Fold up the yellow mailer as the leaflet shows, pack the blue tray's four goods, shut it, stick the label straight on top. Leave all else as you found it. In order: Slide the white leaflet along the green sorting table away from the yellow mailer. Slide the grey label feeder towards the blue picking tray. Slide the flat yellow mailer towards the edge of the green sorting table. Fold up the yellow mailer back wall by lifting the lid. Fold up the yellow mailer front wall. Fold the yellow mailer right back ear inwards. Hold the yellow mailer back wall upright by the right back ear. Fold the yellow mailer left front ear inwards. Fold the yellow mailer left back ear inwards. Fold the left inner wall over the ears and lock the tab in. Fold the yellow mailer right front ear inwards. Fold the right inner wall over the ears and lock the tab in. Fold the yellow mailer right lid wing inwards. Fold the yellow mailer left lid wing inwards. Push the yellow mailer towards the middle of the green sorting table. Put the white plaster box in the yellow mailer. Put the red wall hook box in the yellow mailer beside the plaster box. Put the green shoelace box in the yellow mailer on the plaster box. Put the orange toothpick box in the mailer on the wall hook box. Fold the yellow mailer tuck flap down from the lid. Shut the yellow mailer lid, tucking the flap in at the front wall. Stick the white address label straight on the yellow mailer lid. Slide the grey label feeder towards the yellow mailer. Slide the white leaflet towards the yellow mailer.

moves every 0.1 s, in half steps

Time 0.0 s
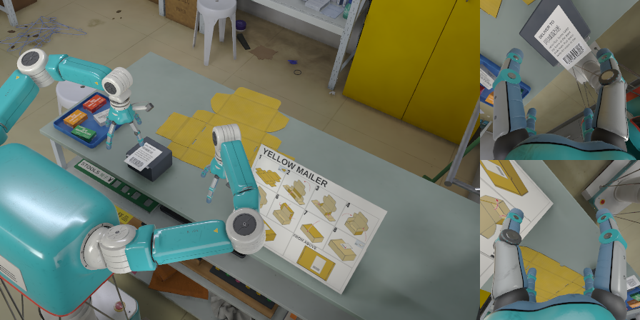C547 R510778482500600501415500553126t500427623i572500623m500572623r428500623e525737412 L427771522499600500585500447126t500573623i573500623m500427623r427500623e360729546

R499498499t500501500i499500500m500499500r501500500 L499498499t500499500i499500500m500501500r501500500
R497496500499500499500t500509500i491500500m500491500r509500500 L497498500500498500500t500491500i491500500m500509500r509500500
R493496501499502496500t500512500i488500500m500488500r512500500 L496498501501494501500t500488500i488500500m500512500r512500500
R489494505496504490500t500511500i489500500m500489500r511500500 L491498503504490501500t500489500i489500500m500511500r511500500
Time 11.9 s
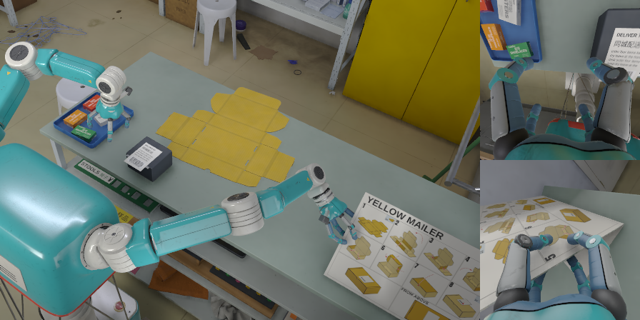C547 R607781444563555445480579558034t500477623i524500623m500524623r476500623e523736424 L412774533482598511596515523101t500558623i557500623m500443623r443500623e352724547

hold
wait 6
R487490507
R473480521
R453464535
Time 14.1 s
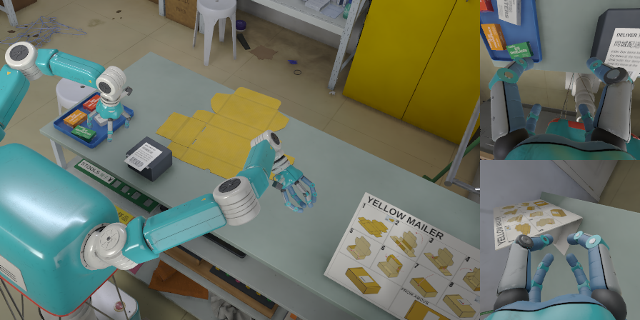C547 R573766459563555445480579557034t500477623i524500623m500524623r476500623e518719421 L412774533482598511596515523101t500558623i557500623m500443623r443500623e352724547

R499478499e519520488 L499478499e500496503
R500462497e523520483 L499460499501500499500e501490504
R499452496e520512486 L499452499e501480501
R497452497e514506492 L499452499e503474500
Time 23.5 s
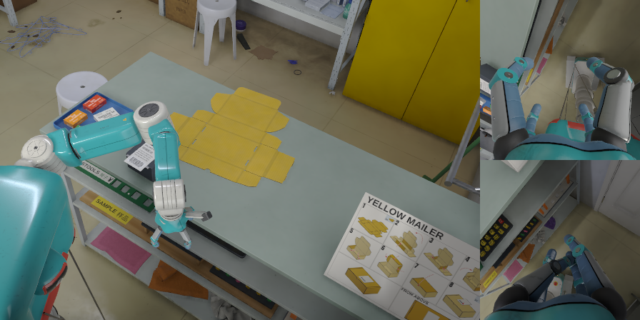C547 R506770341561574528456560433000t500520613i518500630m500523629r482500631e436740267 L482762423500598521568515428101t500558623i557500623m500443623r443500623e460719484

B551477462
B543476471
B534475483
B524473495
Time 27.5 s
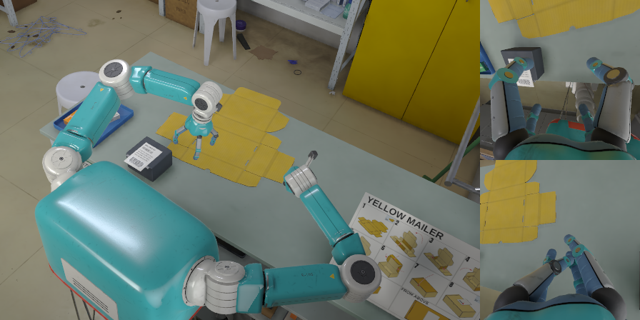C547 R567770485510575566532560427000t500520613i518500630m500523629r482500631e592740385 L485762509483598512597515517101t500558623i557500623m500443623r443500623e427719527

hold
hold
hold
B500500501
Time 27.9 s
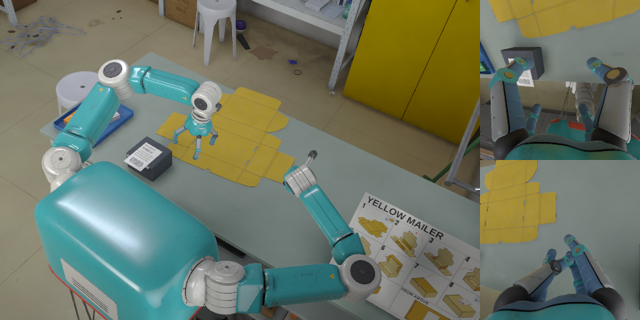C547 R567770485510574566532560427000t500520613i518500630m500523629r482500631e592740385 L485762509483598512597515518101t500558623i557500623m500443623r443500623e427719527

B503500509
B507500523
L497498500 B508501528
B506502514
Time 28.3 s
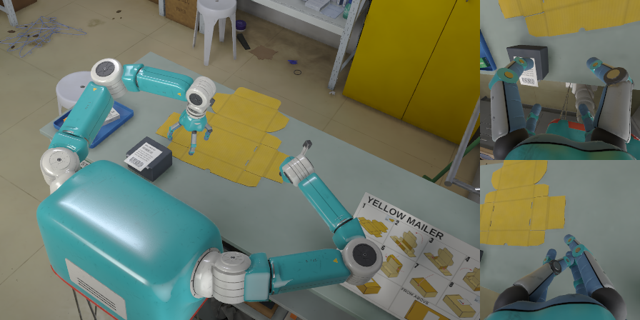C547 R564770496505575566537560429000t500520613i518500630m500523629r482500631e595740396 L480762515482598510596515524101t500558623i557500623m500443623r443500623e421719528

hold
hold
hold
hold
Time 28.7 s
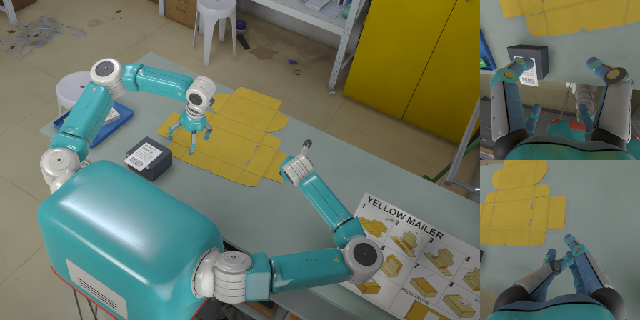C547 R564770495506574567536560429000t500520613i518500630m500523629r482500631e596740397 L481762514482598511596515524101t500558623i557500623m500443623r443500623e421719528

hold
hold
hold
L494516497501500501500t500496500i498500500m500502500r502500500e493498501 B500500500
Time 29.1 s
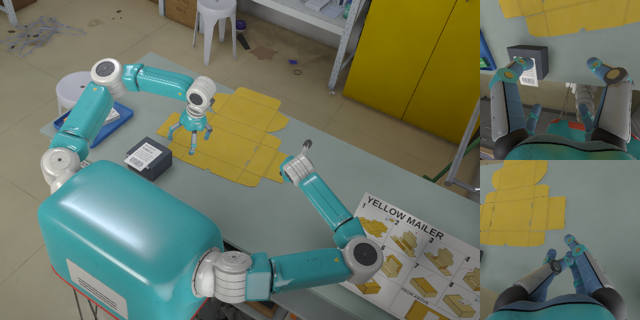C547 R564770495506574566536560429000t500520613i518500630m500523629r482500631e596740397 L481762514482598511596515524101t500558623i557500623m500443623r443500623e421719528

L489538497503500503500t500487501i484500501m500516501r516500501e492492500
L479562495504502504500t500495500i496500500m500504500r504500500e489490500
L472584494504502507500t500492500i487500500m500513500r513500500e489508505
L468596495506500509500t500481497i473500495m500527495r527500495
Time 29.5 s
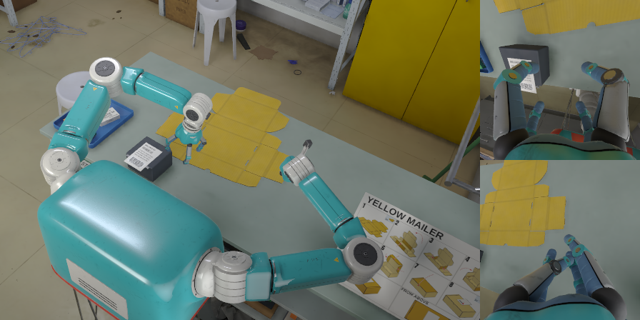C547 R564770495506574566536560429000t500520613i518500630m500523629r482500631e596740397 L476778513478596514595519524080t500548623i546500623m500454623r454500623e419718529

L469598497506500509500t500503500i498500500m500502500r502500500
L475590497t500508500i511500500m500489500r489500500
L479580498503502503500
L484574501
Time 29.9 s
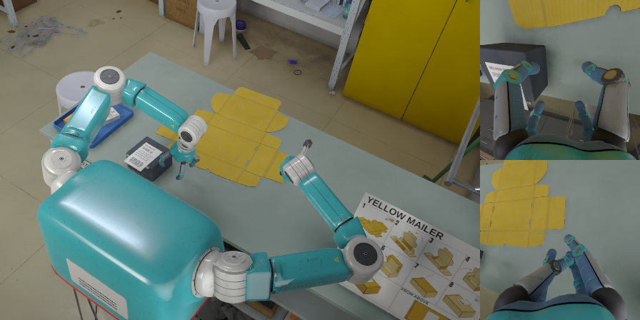C547 R564770495506575566536560429000t500520613i518500630m500523629r482500631e596740397 L470797513474595516595522524086t500551623i549500623m500451623r451500623e419728531

L487568504
L483550508
L477530514
L464512521
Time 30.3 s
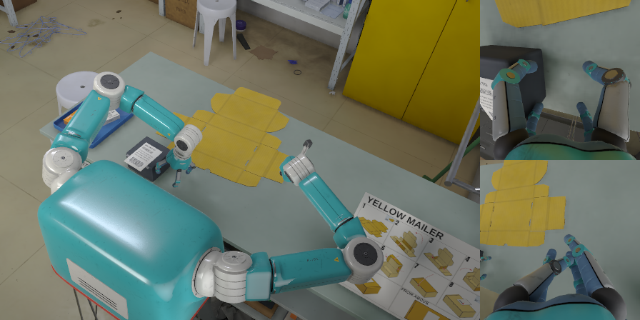C547 R564770495506575566536560429000t500520613i518500630m500523629r482500631e596740397 L467807516475595516595521523089t500551623i551500623m500449623r449500623e416735532

R499498501 L452502528
R497502514503500500500 L432500539
R491506537507500499500 L416504551i503500500
R491512562511500497500 L414502550500498500500i505500500m500494500
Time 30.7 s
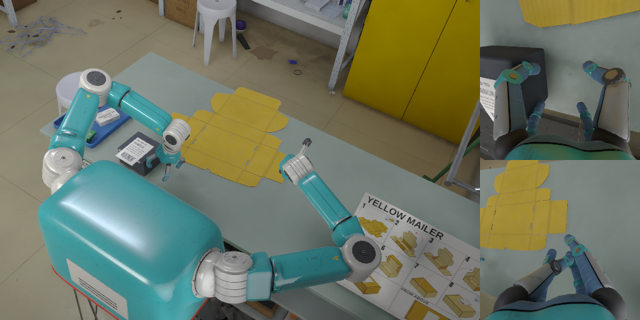C547 R564771501506572569537563431000t500520613i518500630m500523629r482500631e595742400 L456807522474595517595521523084t500551623i546500623m500454623r448500623e406734534

R495520581514502497500 L417502547i507500500m500492500
R492522592517502497500 L419500548i509500500m500490500
R489524595518502499500 L420500547i510500499m500490499
R490524593518500499500 L427502543i511500499m500488499
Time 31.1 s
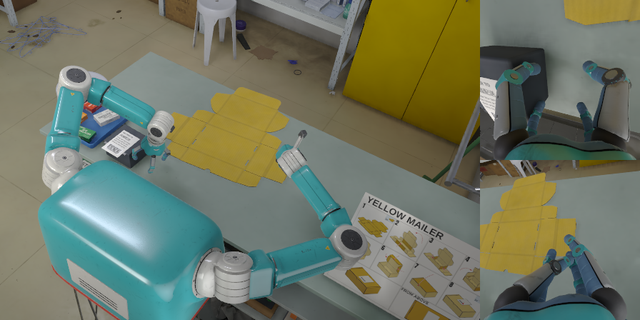C547 R563777520507563577536571439000t500520613i518500630m500523629r482500631e591750413 L443807530474595517595522523084t500552623i546500624m500453624r448500623e390732533

R492522595518500496500 L437500536i512500498m500488498
R492522595518502496500 L447500532i513500498m500487498
R489522589517502497500 L453502526i514500498m500486498
R492516569514500497500 L473494515i515500498m500484498
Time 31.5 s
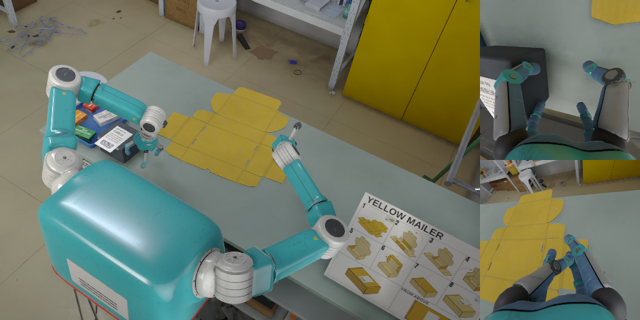C547 R562782540508553584537577448000t500520613i518500630m500523629r482500631e583758426 L437806534474595517595522523084t500552623i547500623m500454623r448500623e383731532

R495510547510500499500 L491480506t500495500i501500500m500498500r505500500
R494502523 L513458510t500487500i490500500m500510500r512500500
L534438515t500487500i488500500m500511500r512500500
L546430522t500488500i488500500m500512500r512500500
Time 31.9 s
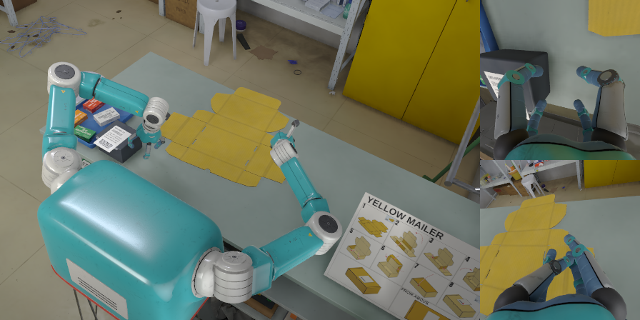C547 R561783544509550586537578450000t500520613i518500630m500523629r482500631e579761430 L441797537474595517595522523067t500540623i540500623m500459623r459500623e384728531

L546432528t500489500i488500500m500512500r512500500
L535446525t500497499i495500499m500506499r505500499
L522462514t500486496i479500493m500521493r520500494
L511480506t500497500i496500500m500504500r505500500
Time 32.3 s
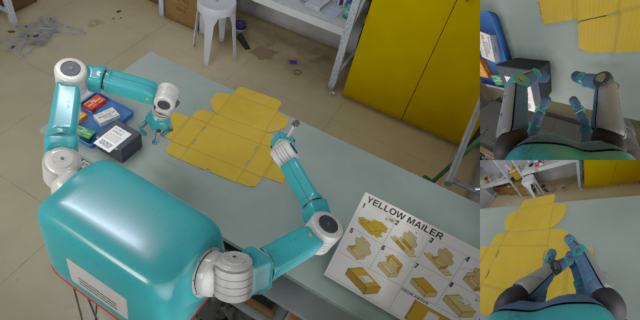C547 R561783544509550586537578450000t500520613i518500630m500523629r482500631e579761430 L448788542474595517595522523040t500528621i526500621m500474621r473500621e390724532

Lt500489497i485500495m500515495r515500496
Lt500503502i506500503m500494503r495500503
Lr495500502
L499498501i508500503m500492503
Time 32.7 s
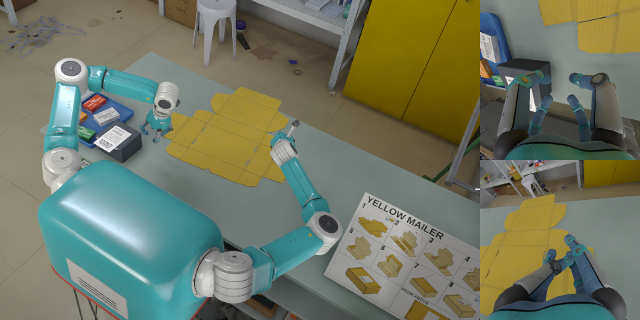C547 R561783544509550586537578450000t500520613i518500630m500523629r482500631e579761429 L448788542474595517595522523042t500528623i528500623m500472623r472500623e391724532

R501500501 L504500513502498493500
R501504507e497496506 L511502528503496486500
R501510513 L519506548505492479500
R503514517 L526512567506490472500
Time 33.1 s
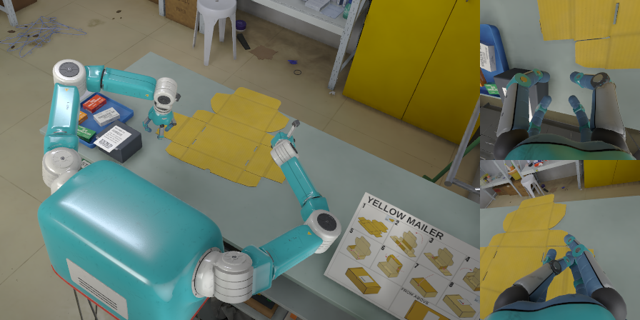C547 R562785546509550586537578450000t500520613i518500630m500523629r482500631e579760431 L452789550485597518595510528045t500529623i529500623m500471623r471500623e389726532

R504522524 L530514574508490468500
R507526530 L531512575508490465500
R507528533 L531512575508490465500e494520503
R508530534 L531512575509490466500e497522503
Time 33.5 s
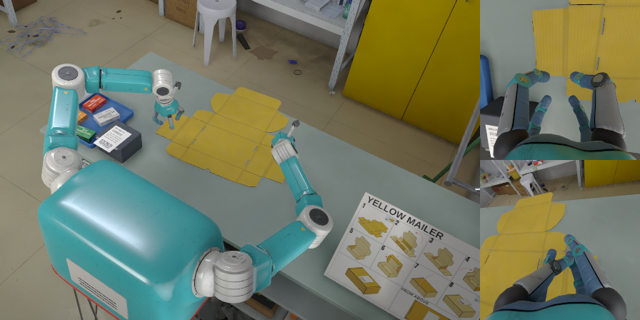C547 R564791553508550586537578450000t500520613i518500630m500523629r482500631e574762435 L459793567508597522592485535045t500529623i529500623m500471623r470500623e387730532

R508532534 L531514575509490466500e501526504
R507532533 L531516575509490466500e503530506
R505526528 L531512575509490466500
R504530521 L531514575508490465500
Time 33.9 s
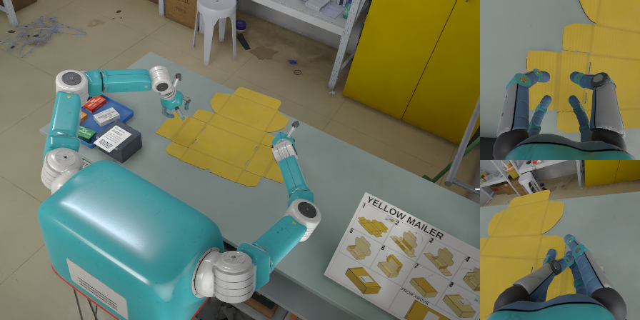C547 R565799560508551586537578450000t500520613i518500630m500523629r482500631e567764442 L467796583529591529582460541045t500529623i529500623m500471623r470500623e388736533

R504524516 L533512574508490465500
R501524510 L533514574509490466500
R501524507 L531516573509490466500
R501526504 L527520565508490470500
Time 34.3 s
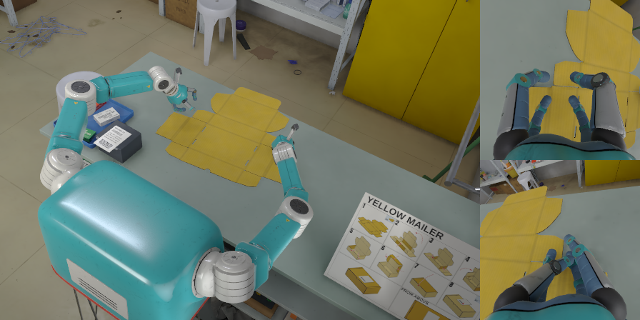C547 R566805563508550586537578450000t500520613i518500630m500523629r482500631e561765445 L475800600548579537567439544045t500529623i529500623m500471623r470500623e393746534

R500524503 L519532548505494479500
R499522501 L515542530504496487500
R499516501 L508544514503498494500
R497512497t500501500 L504536504
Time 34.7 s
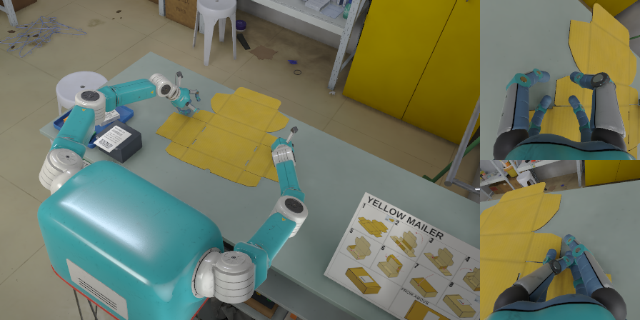C547 R566808564509550586538578451000t500519614i518500630m500521629r482500631e558767447 L478809606554574539560433544045t500529623i529500623m500471623r470500623e400754533

R490514490t500501500m500498500 L500522492
R482514476t500499500m500498500 L499506479
R481512452496500501500t500501499 L498502460500502500500
R485512430493500501500t500501498m500499500 L499502448m500496501
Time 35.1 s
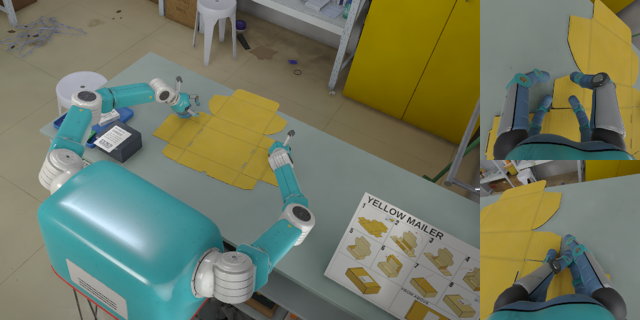C547 R563809557508551585539577450000t500518615i518500630m500519629r482500631e563769442 L478810600554574539560433543042t500529623i529500623m500474623r470500623e397755533

R491510416491500503500t500502497 L501502432500504500500
R491510408489500503500t500502496m500499502e560512430 L500500422500506500500m500494501
R492508405487500504500m500505503 L500502419500506500500
R492508405486500503500t500504495m500500501 L500502419497506500500m500494501
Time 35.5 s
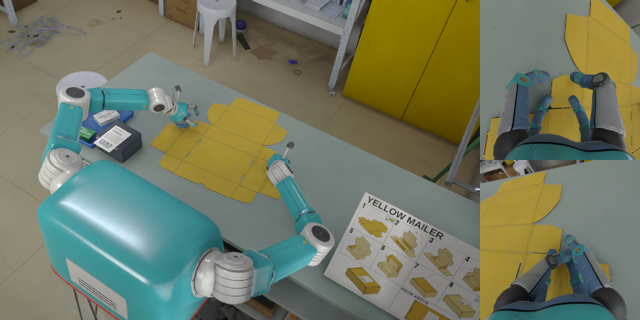C547 R561809539507557582538575445000t500514616i518500630m500518630r482500631e576772428 L478810585556574538562433540043t500529623i529500623m500473623r470500623e387751533

R493508407487500501500t500504495 L500502419497506500500m500494501
R493508407487500501500t500504495 L500502419500506500500m500493501
R492508405487500501500t500504495 L500502419500506500500
R490506407486500503500m500502501e533490440 L500502419499506501500m500493501e477498494
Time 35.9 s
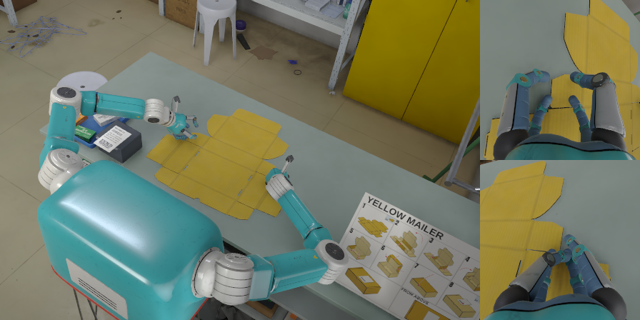C547 R559809520507563578538570440000t500513615i518500630m500516630r482500631e584772414 L478810569557574535564433538043t500529623i529500623m500472623r470500623e381751531

R490506407486500503500t500505495e532486441 L500502419500508500500m500492501e482500493
R490506409487500501500e528486442 L500502422500506500500e483506494
R493506424490500501500t500505494 L500504436497504500500e487508496
R497506442490500501500 L499504456m500492501
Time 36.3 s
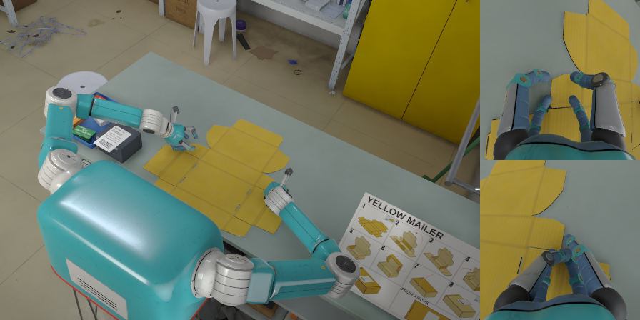C547 R557809504506568573538567436000t500512615i518500630m500516630r482500631e590769403 L478810555559574532565433536044t500529623i529500623m500472623r470500623e378751531

R498506466t500505494m500503501 L499504476500502500500m500491502
R499506484m500504501
hold
Rt500506494m500506502
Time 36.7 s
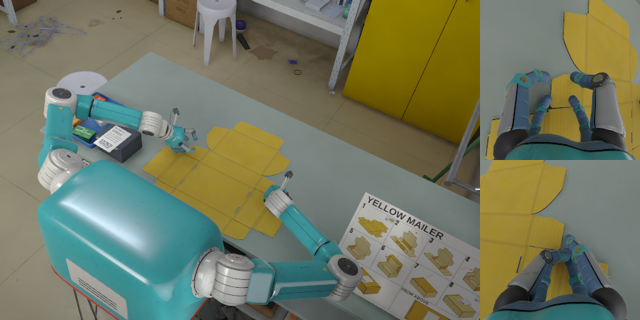C547 R557809501506569572538566435000t500512615i518500630m500515630r482500631e591768401 L478810553559574532566433535044t500529623i529500623m500472623r470500623e377751530

Lm500490502 B499500500
Rt500505494m500507502 B491500500
Rt500507492 B476500500
Rt500507492m500507502 Lm500488502 B462500500
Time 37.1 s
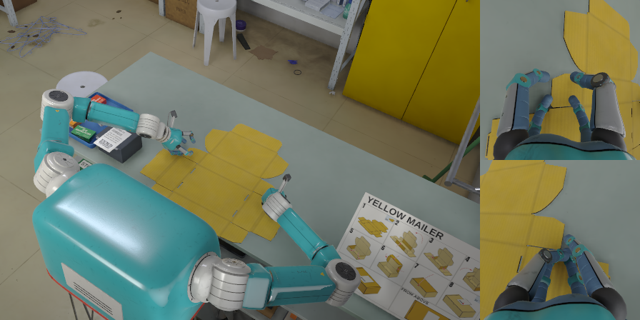C547 R554809496506569572538566434000t500511614i518500630m500515630r482500630e588768396 L475810547559574532566433535043t500529623i529500623m500473623r470500623e375751526

Rm500506501 Lm500487502 B453500500
Rm500506501 B451500500
Rt500506493m500509501 Lm500488502 B455500500
Rm500510502 Lm500488502 B466500500
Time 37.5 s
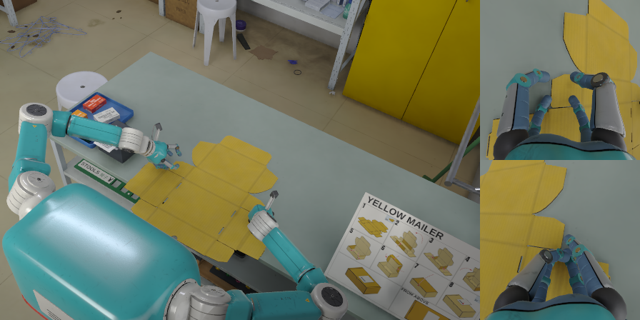C547 R543809478506569572538565434000t500512613i518500630m500516630r482500630e578768379 L465810530559574532565433534045t500529623i529500623m500471623r470500623e364751509

Lm500488502 B482500500
Rm500508502
Rm500509502
hold
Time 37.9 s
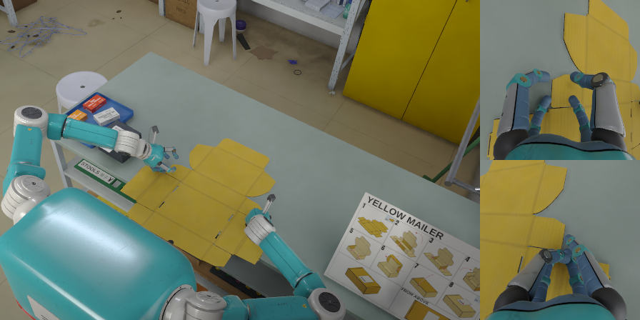C547 R542809476506569572537565434000t500512612i518500630m500516630r482500630e576768375 L463810528559574532566433535045t500529623i529500623m500470623r470500623e362751506

hold
Rm500510502
Rm500511502
Rt500504496
